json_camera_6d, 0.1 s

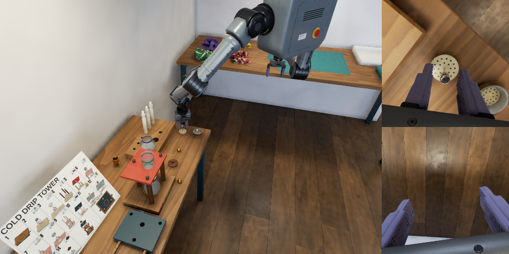R 619 -386 1848, 1 79 62, -100 -2 4, 94. L -54 -7 1607, -2 69 72, 98 -13 16, 36. Base. Camera 1763, -1 -78 -62
{"right": {"position": [0.619, -0.386, 1.848], "rotation": [-0.040, 0.619, -0.784, -0.999, -0.020, 0.036], "gripper": 0.094}, "left": {"position": [-0.054, -0.007, 1.607], "rotation": [-0.203, -0.709, 0.675, 0.979, -0.132, 0.155], "gripper": 0.036}, "base": [0.000, 0.000, 0.000]}

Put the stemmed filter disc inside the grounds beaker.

{"right": {"position": [0.619, -0.386, 1.848], "rotation": [-0.040, 0.619, -0.784, -0.999, -0.020, 0.035], "gripper": 0.094}, "left": {"position": [-0.054, -0.007, 1.607], "rotation": [-0.203, -0.709, 0.675, 0.979, -0.132, 0.155], "gripper": 0.000}, "base": [0.000, 0.000, 0.000]}
